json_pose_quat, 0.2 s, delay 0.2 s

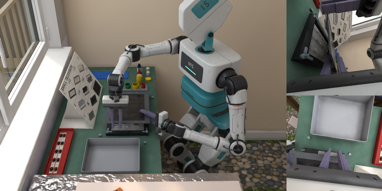R 578 -11 830, 8 15 -99, 90 -43 1, 27. L 402 -61 812, 34 -94 -11, -8 -14 99, 20. Base. Camera 1020 1228 1949, -35 -73 -58, -90 44 -1
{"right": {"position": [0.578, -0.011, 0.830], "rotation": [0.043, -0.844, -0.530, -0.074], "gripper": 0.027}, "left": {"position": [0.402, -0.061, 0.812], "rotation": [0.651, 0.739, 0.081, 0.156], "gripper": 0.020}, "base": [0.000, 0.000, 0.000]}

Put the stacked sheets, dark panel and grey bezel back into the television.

{"right": {"position": [0.578, -0.011, 0.832], "rotation": [0.045, -0.844, -0.530, -0.075], "gripper": 0.000}, "left": {"position": [0.379, 0.002, 0.817], "rotation": [0.645, 0.744, 0.084, 0.153]}, "base": [0.000, 0.000, -0.001]}
